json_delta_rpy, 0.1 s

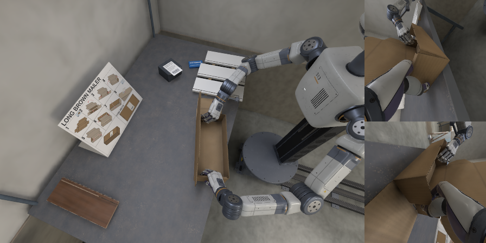R 600 -64 39, 61 -8 -79, 14 99 0, 0, tips 14 42 124, 16 54 125, 4 53 124, -13 49 121, -28 51 109. L 643 283 27, 48 -21 -85, 21 97 -12, 4, tips 14 -43 123, 21 -62 124, 4 -62 124, -12 -65 121, -28 -65 109. Base. Camera 779 491 982, -4 -50 -86, -100 9 0

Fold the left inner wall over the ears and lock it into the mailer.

{"left": {"grip": 0.00, "ring": {"ring_x": 0.0, "ring_y": 1.6, "ring_z": 0.0}}}
